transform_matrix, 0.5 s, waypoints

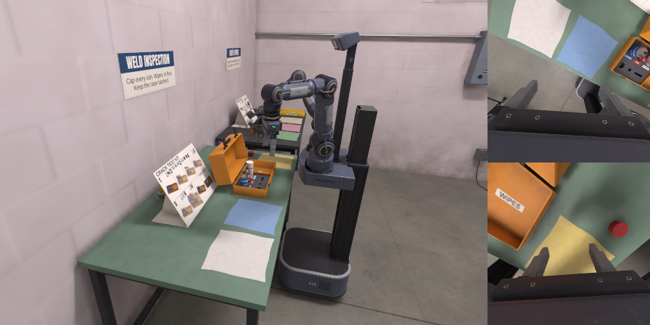R 459 -164 158, -1 0 -100, 66 -75 0, 71. L 296 570 402, 0 0 -100, 36 -93 0, 110. Base. Camera 148 1643 804, 21 -89 -40, -97 -24 2
right matrix: 0.749 0.663 -0.005 0.459 0.663 -0.749 0.001 -0.164 -0.004 -0.004 -1.000 0.158; gripper: 0.071
left matrix: 0.932 0.362 -0.002 0.296 0.362 -0.932 -0.004 0.570 -0.003 0.003 -1.000 0.402; gripper: 0.110
base: 0.000 0.000 0.000

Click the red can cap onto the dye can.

right matrix: 0.750 0.662 -0.002 0.548 0.662 -0.750 -0.003 -0.280 -0.003 0.001 -1.000 0.090
left matrix: 0.932 0.362 -0.002 0.296 0.362 -0.932 -0.003 0.569 -0.003 0.002 -1.000 0.402
